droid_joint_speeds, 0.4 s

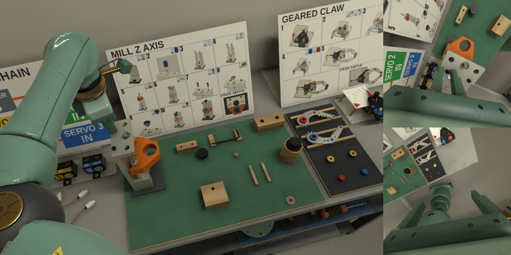R joints 140 42 -103 101 -99 124 -164, 423 -198 426, 0 0 -100, 0 -100 0, 110. L joints 122 64 -120 69 135 -104 150, 511 527 239, 1 0 -100, -91 -42 -1, 18. Torso joints 326. Base. Camera 137 304 737, 58 5 -82, -2 -100 -7

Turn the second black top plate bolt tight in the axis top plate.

[0.00, 0.00, 0.00, 0.00, 0.00, 0.00, 0.00, 0.00, 0.00, 0.00, -0.01, -0.01, 0.01, 0.00, 0.10, 0.83, 0.000, 0.000, 0.000, 0.000]
